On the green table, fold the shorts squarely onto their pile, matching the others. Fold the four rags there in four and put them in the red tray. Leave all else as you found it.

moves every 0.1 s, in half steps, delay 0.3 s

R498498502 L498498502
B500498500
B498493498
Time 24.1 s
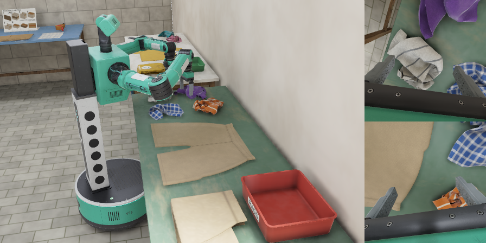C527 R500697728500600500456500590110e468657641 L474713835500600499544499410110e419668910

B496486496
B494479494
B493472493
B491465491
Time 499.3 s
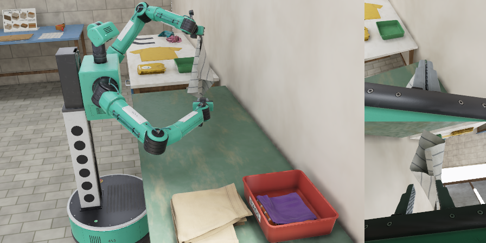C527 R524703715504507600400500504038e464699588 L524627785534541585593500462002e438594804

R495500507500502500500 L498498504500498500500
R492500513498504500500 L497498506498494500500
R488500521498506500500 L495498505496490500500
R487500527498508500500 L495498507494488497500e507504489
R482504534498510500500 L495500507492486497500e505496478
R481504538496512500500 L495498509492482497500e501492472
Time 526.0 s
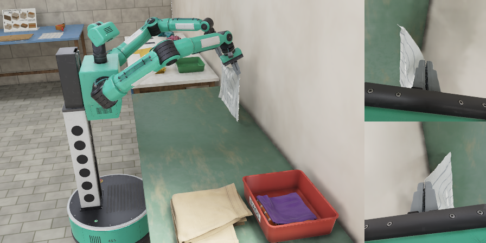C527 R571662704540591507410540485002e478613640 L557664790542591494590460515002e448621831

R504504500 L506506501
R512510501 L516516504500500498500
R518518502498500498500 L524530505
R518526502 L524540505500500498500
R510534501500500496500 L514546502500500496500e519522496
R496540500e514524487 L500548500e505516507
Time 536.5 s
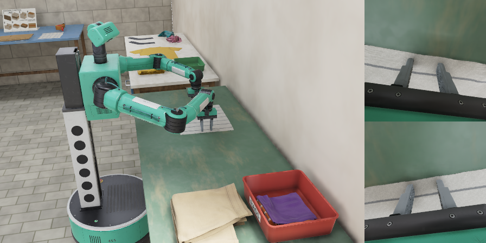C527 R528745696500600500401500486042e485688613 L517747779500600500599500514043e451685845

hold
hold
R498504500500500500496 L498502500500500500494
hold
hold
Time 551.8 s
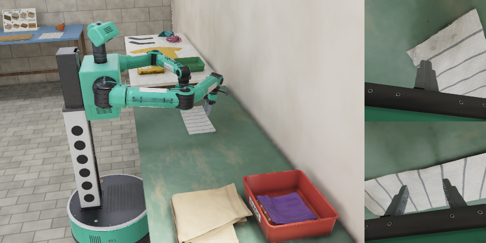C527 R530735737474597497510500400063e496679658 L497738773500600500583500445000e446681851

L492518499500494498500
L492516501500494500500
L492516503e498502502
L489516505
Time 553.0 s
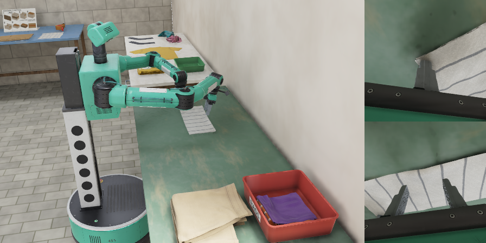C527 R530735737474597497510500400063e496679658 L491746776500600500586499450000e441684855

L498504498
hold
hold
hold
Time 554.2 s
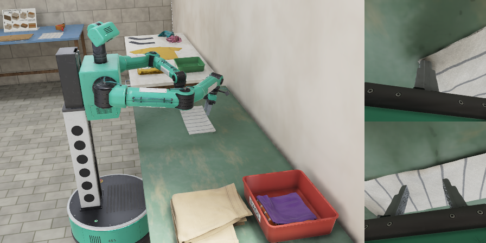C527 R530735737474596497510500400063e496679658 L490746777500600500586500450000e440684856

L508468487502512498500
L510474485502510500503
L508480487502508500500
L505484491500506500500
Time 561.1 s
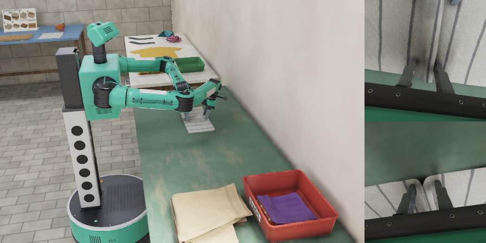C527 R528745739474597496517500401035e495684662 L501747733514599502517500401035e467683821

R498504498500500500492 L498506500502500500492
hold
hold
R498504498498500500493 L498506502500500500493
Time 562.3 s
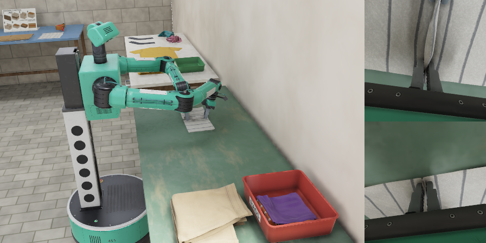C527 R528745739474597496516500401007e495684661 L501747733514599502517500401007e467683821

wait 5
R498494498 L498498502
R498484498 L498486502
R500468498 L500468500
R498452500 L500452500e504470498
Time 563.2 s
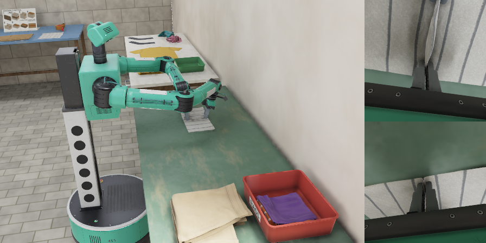C527 R528745739474597496517500401004e495684661 L501747733514599502517500401004e467683821

R496438500 L500440500
R496434500 L500434500
R500430500500504500500 L502430500500504500500
R500430498500508500500 L504428500500508500500
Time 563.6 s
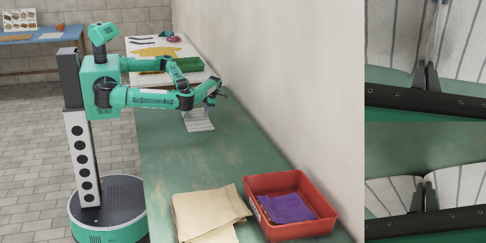C527 R528738739474597496516500401004e496679660 L502740734514599503517500401004e467678822

R502426496500514500500 L506426503500512500500
R505424493500516500500 L505424505500516500500
R509426491500518500500 L505428509500518500500e495460507
R511430489500518500500 L507430509500518500500
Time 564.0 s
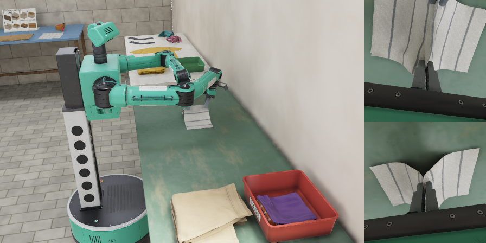C527 R529722739475597497511500401004e496672659 L503723734514599502512500401004e467671822

R511440489500518500500 L509438507500518500500
R512444487500520500500 L509446507502520500500
R510454487502524498500 L511458509502524498500
R512460487502526496500 L513462510502526496500
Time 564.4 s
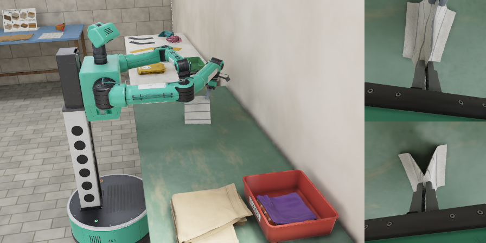C527 R531709737474597500500500400004e496666658 L504710736515599500500500400004e466663824

R512464487502528496500 L515468512502528496500
R514466487502530496500 L517470512502528496500
R514468487502530496500 L521472512502528496500
R514470485502528496500 L523472513502530496500
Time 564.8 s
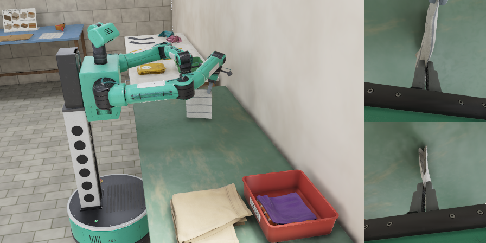C527 R534700734476597505483501401004e496661654 L507702737516599499483501401004e465660825

R514470484502528496500 L523474513502530496500e497490506
R514472485502528496500 L523476513502528496500e497490506
R514474485503530494500 L525478513502528496500e498492504
R514478485501530494500 L527480513502528496500
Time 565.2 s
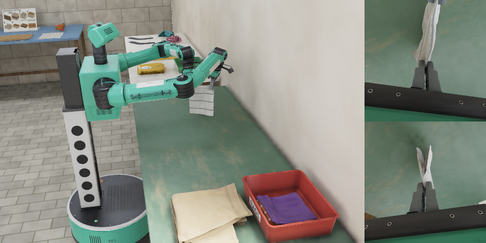C527 R537693731481597512461504408004e496658650 L513695741518598496460504408004e464657826

R516476486500528496500 L527478511502528496500
R514476485502528496500 L527476509503528494500
R514476485505528495500 L527476507505528495500
R514476485505528495500 L528476505505528495500
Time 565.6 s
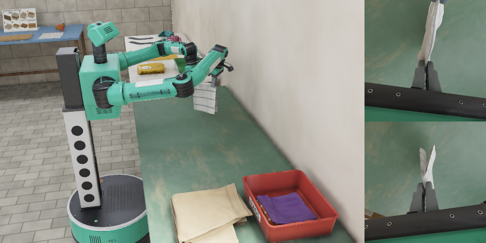C527 R540688729486598516444506417004e495655646 L518692743519598494445506417004e464656827

R514476487505528493500 L530476503507528495500
R513478489507528493500 L530476505507528493500
R515478490507528493500 L530476505507528493500
R513478489507526493500 L532476506507528493500
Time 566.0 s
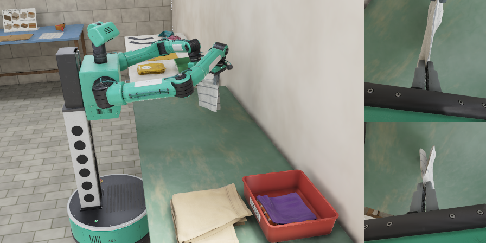C527 R544684726493598521429510430004e494653641 L524687744522597493430510430004e464654825

R513478489507526491500 L534476504509526493500
R513478489507528491500 L536476504509526491500
R513480489507528493500 L536478502507528491500e506486483
R513480491507528493500 L536478504507528491500
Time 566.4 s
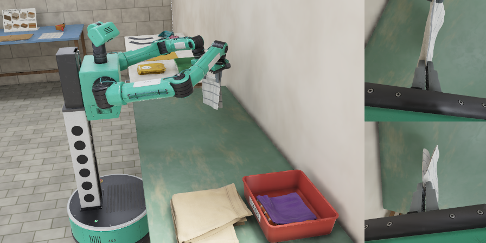C527 R547679724503596526418517446004e493652636 L532683745525597493418517446004e465652823

R515482492507526493500 L538478504507526493500
R515482492507526493500 L538480502507526493500
R511486493507524493500 L536482500507524493500
R509488493505520493500 L530484501507520493500
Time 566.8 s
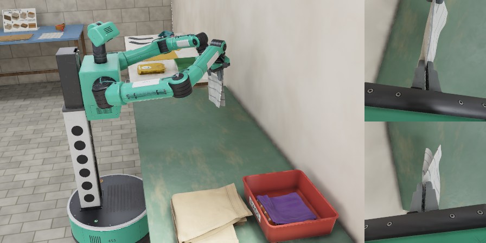C527 R551675722515594530409525467004e492650632 L541678746530595493409526467004e466649819

R507490495505516495500 L520486500505516495500
R504492496502510496500 L514490502502510496500
R500496500500506498500
R498498500500502500500 L500496502500502500500
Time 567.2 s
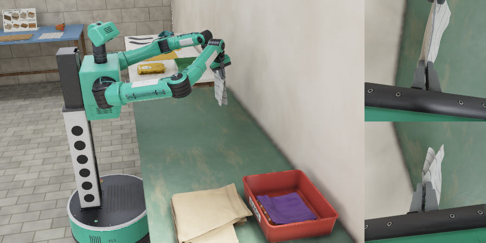C527 R553673721523592530407530481003e491649629 L547675746532594492407530481004e468648816

hold
hold
hold
hold
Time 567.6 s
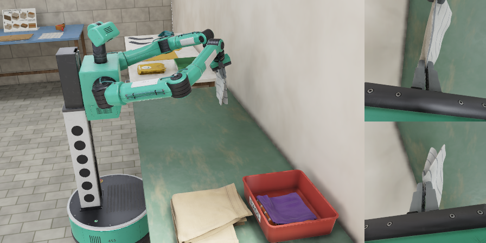C527 R554673720525592530406531484003e491649629 L549674746533594491406531484004e468648815

L498498502
hold
hold
hold
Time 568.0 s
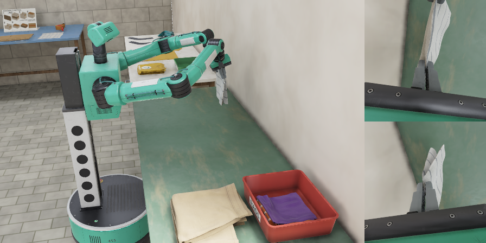C527 R554673720525592531406531484003e491649629 L549674746532594491406531484004e468648815

hold
hold
B500499500
B500495500
B500489500
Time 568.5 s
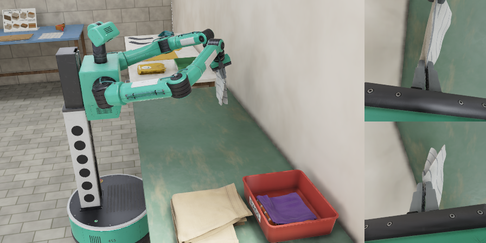C527 R554673720525592531406531484003e491649629 L549674746532594491406531484004e468648815

B500484500
B500478500
B500473500
B500467500
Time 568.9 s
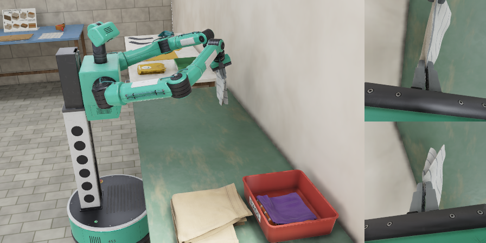C527 R554673718525592530406531484003e491649625 L549674744533594491406531484004e468648811

B500462499
B500457499
B500453499
B500448500
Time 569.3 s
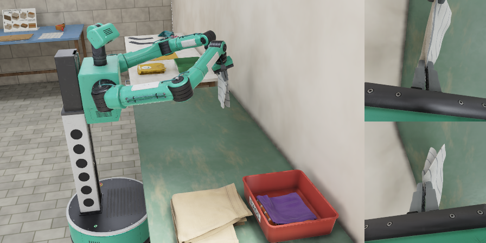C527 R556673706525592530406531484003e493649612 L551674732532594491406531484004e471648798

B501444500
B501440500
B500437499
R498498498 B500434499
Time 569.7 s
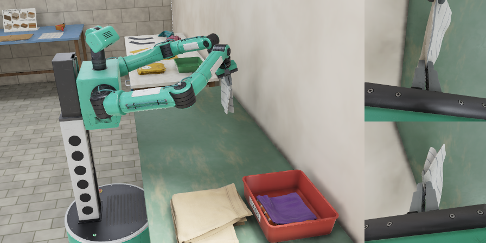C527 R559673685525592530406531484003e497649591 L554674711532594491406531484004e474648777

B500431499
B500428499
B500426499
B500425499
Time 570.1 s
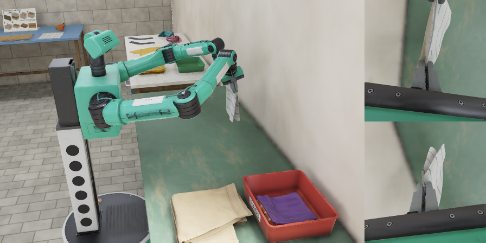C527 R563673658525592530406531484003e501649564 L559674684532594491406531484004e479648750

B500424499
B500422499
B501423500
B501423499
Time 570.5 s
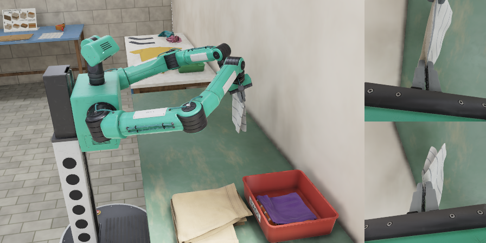C527 R569673623525592530406531485003e505649532 L564674649532594491406531485004e484648718

B500424499
B500425499
B500426499
B500427499
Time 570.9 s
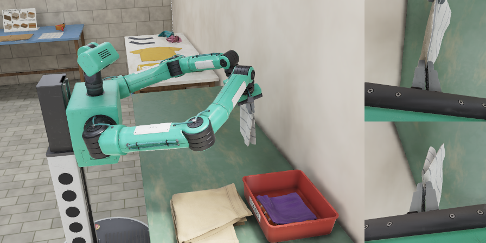C527 R573673594525592530406531485003e510649500 L569674620532594491406531485004e489648686

B500430499
B501432500
B501436500
B500439499
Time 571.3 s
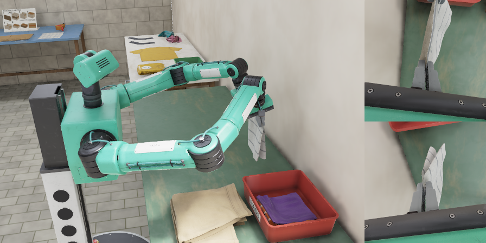C527 R578673563525592530406531485003e514649469 L573674589532594491406531485004e494648656

B500443499
B500446499
B500450500
B500455500
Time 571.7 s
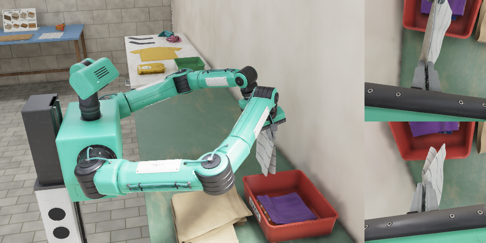C527 R582673536525592530406531485003e518649444 L578674562532594491406531485004e498648630

B500461500
B500466499
B500470499
B500476500
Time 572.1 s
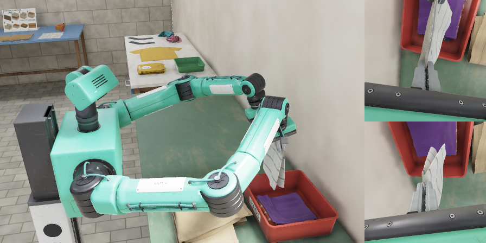C527 R585673516525592530406531485003e521649424 L580674542532594491406531485004e501648611

B500482500
B500487500
B500492500
hold
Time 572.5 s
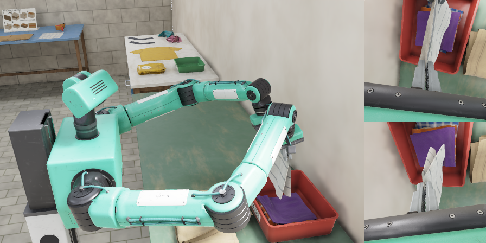C527 R587673504525592530406531485003e522649414 L582674530532594491406531485004e502648600

hold
hold
hold
hold
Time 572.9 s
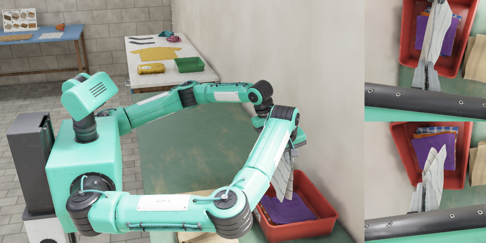C527 R587673502525592530406531485003e523649412 L583674527532594491406531485004e502648598

hold
hold
hold
hold
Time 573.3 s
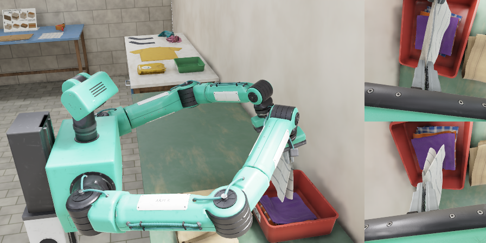C527 R587673502525592530406531485003e522649412 L582674528532594491406531485004e502648598

hold
hold
hold
hold
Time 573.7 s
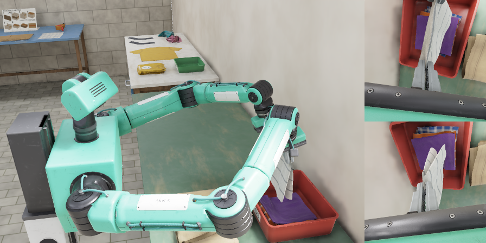C527 R587673502525592530406531485003e522649412 L582674528532594491406531485004e502648598

R504498502 L504498502
R514498504500500498500 L512498503500500498500
R526500505 L524500505
R534500504500498496500 L532500506500498496500
R541502507 L540502507
R543502507500498496500 L543502509500498496500
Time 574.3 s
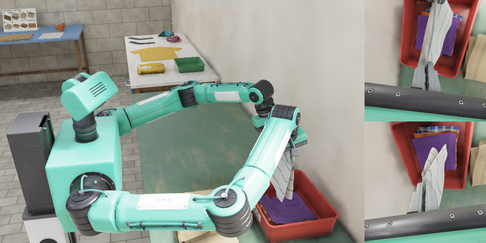C527 R589673502526592530406531485003e523649414 L584674528533594491406531485004e503648597

R545504507501500494500 L543504509501498494500
R543504507501500494500 L541506509
R540506507501498494500 L539506509503498494500
R538508506501498494500 L537508508
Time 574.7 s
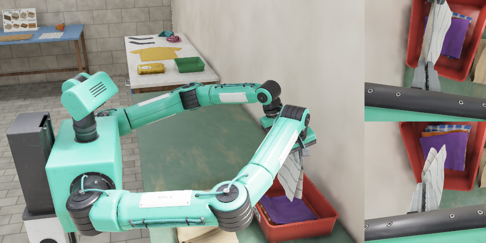C527 R598674504527591531407533484003e525650420 L594675529535593491407533484004e505649591

R536510504 L533510508501500494500
R534514506500500496500 L531514508501500494500
R532520506501500494500 L531520508
R532528504 L532528506500498496500
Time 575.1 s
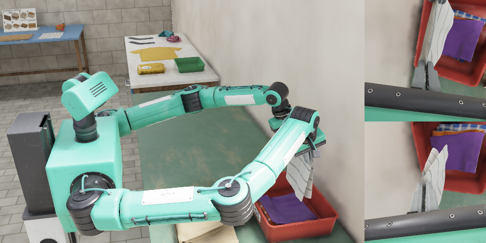C527 R607676505530590532408536483003e526651426 L602677531538592493408536483004e507650586

R528536501500500496500 L528536505500500496500e509516475
R524542503500500496500 L523542507502500496500
R518542504 L517542506502500496500
R512542501500502496500 L514542504500500496500
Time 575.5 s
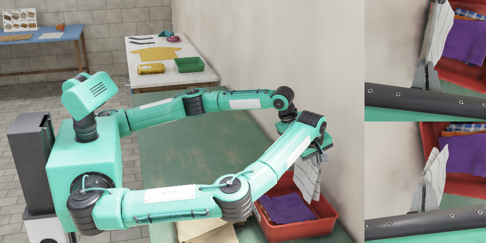C527 R615681506532589533409539483003e527654431 L610682532540591493409539483004e508653582

R508544501 L508544503500500496500
R504546500500500496500 L504546502500500496500
R496542500 L496542504
R486536498 L488536501500500498500
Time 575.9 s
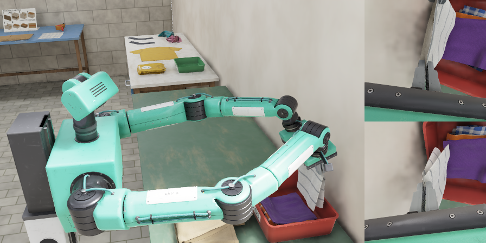C527 R619691507534588533410541483003e528659432 L614692533542590493410541483004e509658581

R470528495 L470528497
R459526493 L456526495e494512536
R457524493 L454526495500500502500
R459528493500500504500 L460528495500500504500
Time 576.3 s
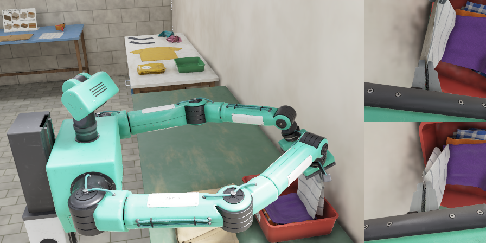C527 R618699507535588533411542483003e528664427 L613701533544590494411542483004e508663585

R462532494 L464532496
R464534494500500504500 L466532496500500504500
R464532494500500504500 L464532496500500504500
R464532494499500506500 L464532496500500504500
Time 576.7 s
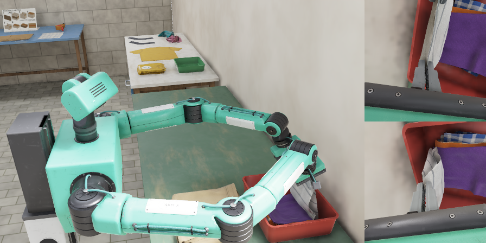C527 R610705506534588533410541483003e527667420 L605707531543590494410541483004e507665593

R464532494497500506500 L464532496499500506500
R464532494497500506500 L464532496499500508500
R464530494499500508500 L464532496499502508500
R462530494499502510500 L462532496499502508500
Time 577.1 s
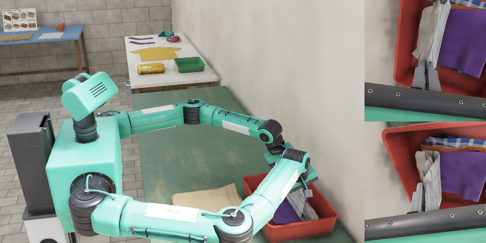C527 R603713504531589532409538483003e526670415 L598714530540591493409539482004e506669597

R462530494499502510500 L462530496499500510500
R462530496497500510500 L462530496499500510500e497510506
R460526493497500512500 L462526496499500512500
R460524493497500512500 L460524495497500512500
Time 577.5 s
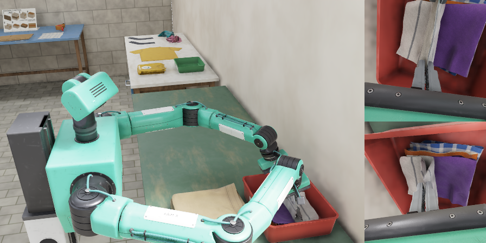C527 R596720503526591531407532483003e525673412 L591721529535594492407533483004e504673599

R462520494499500512500 L462520496497500512500
R466518494499500512500 L466518496499500512500
R474510497499500508500 L474512497499500510500
R482506498497500506500 L482506498
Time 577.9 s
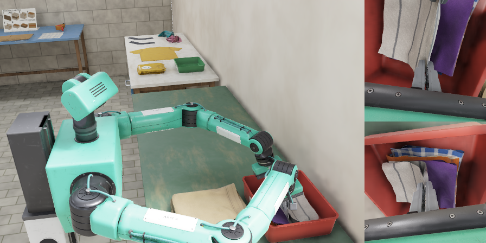C527 R588726502519594530405525482003e524676409 L583727528527596490405525482004e503675602

L490502501500500502500
R496498500
L498498502
hold
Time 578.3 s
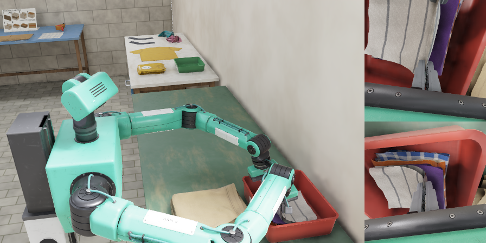C527 R584729501513595529404519482003e524676409 L579730527522597490404520482004e503676602

hold
R496498500500500500515 L496498502500500502515
R494498499500500502516 L494498499500500502516
R490498499 L492498499500500502500
R488498499500500504500 L488498499500502504500
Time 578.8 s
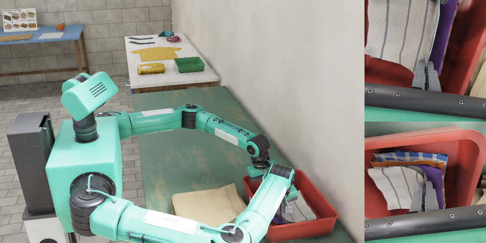C527 R584728501513595529404519481006e524676409 L578730527521597490404519481010e503677602

R486498498499500506500 L486498498499500506500
R486500500499500508503 L486500498499500508503
R484500500499500508500 L484500498499500508500
R484500498497500508500 L484500498497500508500
